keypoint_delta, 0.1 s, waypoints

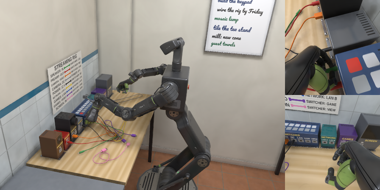R -147 869 1905, -23 88 -42, -86 1 50, 11, tips 17 28 106, 17 65 108, 7 43 74, -10 40 66, -21 39 59. L -384 992 1628, -37 85 37, 12 -35 93, 0, tips 15 -35 106, 19 -54 108, 7 -45 63, -10 -43 56, -22 -41 51. Base. Camera 1826, 2 42 91, 100 -4 0

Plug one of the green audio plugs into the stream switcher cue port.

R499500500506500498498500502t500500500i500500500m500500500r500500500l500500500 L505504500482491502481491502t505479487i505521484m500501501r500501500l500500500 B500500500
